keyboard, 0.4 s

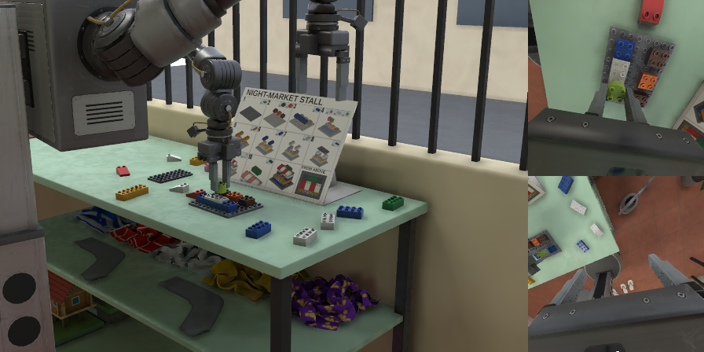R 114 197 1314, 0 100 0, 58 0 -81, 110. L -114 490 1631, 0 100 1, 71 0 71, 30. Base. Camera 560, 0 27 96, 100 0 0

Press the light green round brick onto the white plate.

L> f10 s1 x30
